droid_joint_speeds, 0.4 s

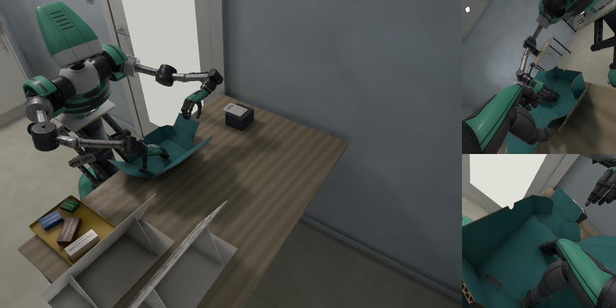R joints 103 34 -102 76 126 -57 -61, 577 -68 837, 1 0 -100, 1 100 0, 96, tips 15 -12 123, 21 106 124, 4 106 125, -12 107 121, -28 105 102. L joints 86 23 -29 41 99 -108 -97, 625 175 978, 12 -41 -90, 41 85 -34, 52, tips 15 -12 125, 21 -80 126, 4 -78 125, -12 -78 122, -27 -80 110. Torso joints 179. Base. Camera 1517 -764 1931, -42 59 -69, 82 57 -1

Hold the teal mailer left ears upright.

[0.00, 0.00, 0.00, 0.00, 0.00, 0.00, 0.00, 0.00, 0.000, 0.000, 0.000, 0.000, 0.000, 0.000, 0.000, 0.000, 0.000, 0.000, 0.000, 0.000, 0.000, 0.000, 0.000, -0.03, -0.17, -0.04, -0.27, -0.08, 0.11, -0.28, 0.60, 0.000, -0.012, 0.000, 0.000, 0.011, 0.000, 0.000, 0.009, 0.000, 0.000, 0.007, 0.000, 0.000, -0.014, 0.000, 0.000, 0.000, 0.000, 0.000]
